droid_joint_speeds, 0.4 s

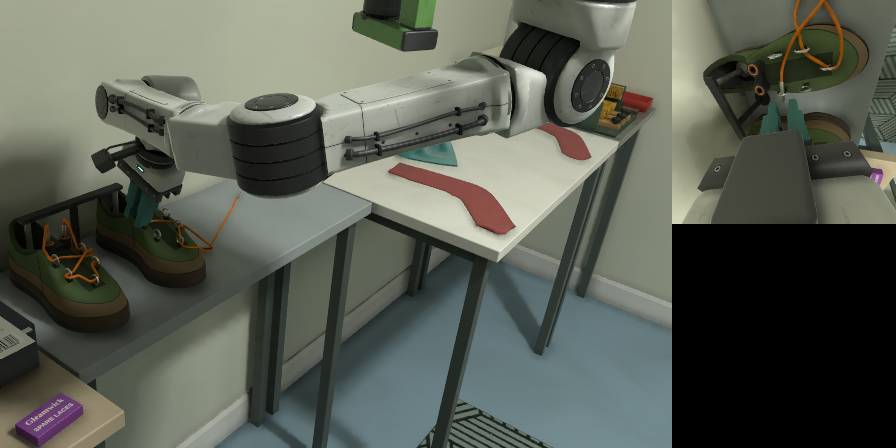R joints -89 81 98 85 -75 -62 70, 772 378 119, 32 12 -94, -88 -33 -35, 15. Torso joints 450. Camera -203 718 664, 70 -54 -47, -56 -82 10

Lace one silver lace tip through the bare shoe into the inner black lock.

[0.05, -0.07, 0.02, -0.10, 0.04, 0.04, 0.04, 0.84, 0.000]
